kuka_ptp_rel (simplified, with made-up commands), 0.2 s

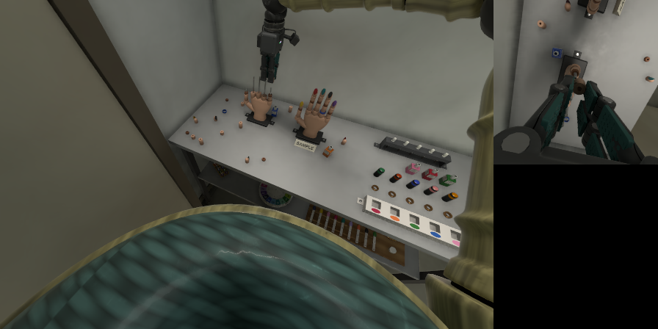R joints 118 0 66 76 -55 -78 -23, 759 224 992, -1 0 -100, -100 4 1, 17. Torso joints 530. Camera 115 29 1367, 51 23 -83, 41 -91 0

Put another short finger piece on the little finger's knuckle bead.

PTP_REL {A1 -0.61, A2 -0.24, A3 -0.40, A4 -0.03, A5 -0.39, A6 0.67, A7 0.36}
GRIP(0.2)
SET_torso({t1 -1.0})
